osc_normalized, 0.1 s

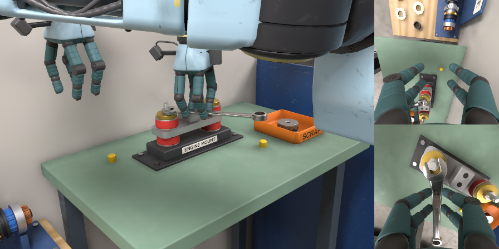R 437 22 108, -2 -2 -100, 48 -88 1, 14, tips 19 -15 131, 19 15 131, -19 14 131, -19 -14 131. L 524 228 180, 0 0 -100, 100 10 0, 45, tips 19 31 131, 19 -31 131, -19 -30 131, -19 30 131. Base. Camera -119 495 346, 73 -59 -35, -64 -77 -4

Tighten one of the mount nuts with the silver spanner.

[0.009, 0.009, -0.002, 0.000, 0.000, 0.000, 0.99, 0.000, 0.000, 0.000, 0.000, 0.000, 0.000, 0.000, 0.000, 0.000, 0.000, 0.000, 0.000, 0.000, 0.000, 0.000, 0.000, 0.000, 0.000, 0.20, 0.000, 0.000, 0.000, 0.000, 0.000, 0.000, 0.000, 0.000, 0.000, 0.000, 0.000, 0.000, 0.000, 0.000, 0.000]
